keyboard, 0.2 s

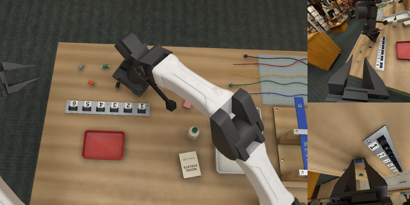R -38 876 392, -35 91 22, -53 0 -85, 27. L -307 718 368, 85 31 42, 20 54 -82, 32. Camera 889, 1 93 37, 100 -1 0

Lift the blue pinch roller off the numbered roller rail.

R> x3
